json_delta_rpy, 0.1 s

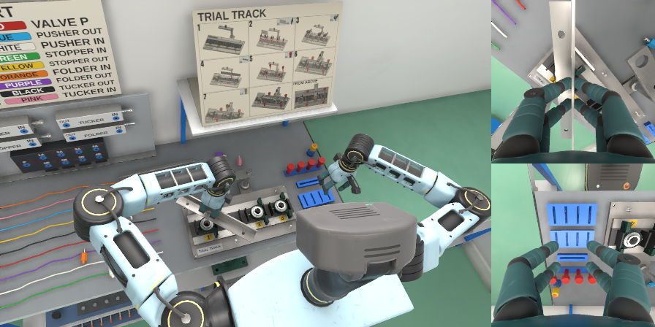R 375 -331 148, -1 -1 -100, -1 100 -1, 39, tips 18 -28 131, 19 27 131, -19 28 131, -19 -28 131. L 400 75 131, 0 1 -100, 72 -69 0, 0, tips 19 6 130, 19 -7 131, -19 -7 131, -19 7 130. Base. Camera -2 256 1107, 46 -29 -84, -30 -94 15

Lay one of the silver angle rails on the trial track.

{"right": {"position": {"x": 0.4, "y": -0.3, "z": 0.2}}, "left": {"position": {"x": -10.7, "y": -21.7, "z": 0.5}, "rotation": {"roll": 0.1, "pitch": 0.1, "yaw": 6.2}, "grip": 0.01}}
